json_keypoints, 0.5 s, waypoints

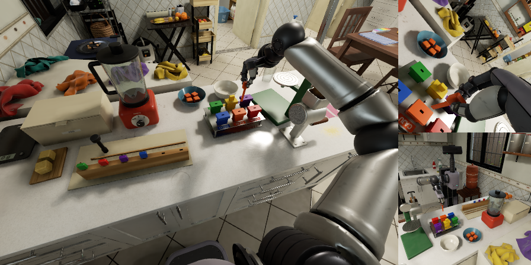R 558 -328 236, 0 0 -100, 100 1 0, 7, tips 13 29 104, 19 49 105, 7 48 106, -8 36 47. Base. Head -16 50. Camera 124 -24 563, 61 -18 -77, -28 -96 0
{"arm": {"points": [558.7, -328.3, 356.3, 545.0, -328.6, 236.3, 571.8, -328.2, 236.2], "thumb": [13.0, 29.1, 104.5], "index": [19.3, 49.0, 105.2], "middle": [6.7, 47.9, 105.8], "ring": [-8.3, 35.6, 47.1]}, "base": [0.0, 0.0, 0.000], "head": [-0.283, 0.880]}

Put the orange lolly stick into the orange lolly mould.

{"arm": {"points": [557.6, -329.4, 305.9, 547.2, -329.8, 186.0, 567.2, -328.8, 185.9], "thumb": [13.0, 47.1, 97.5], "index": [18.1, 41.5, 102.7], "middle": [4.7, 35.9, 99.8], "ring": [-8.3, 36.6, 47.1]}, "base": [0.0, 0.1, 0.000]}
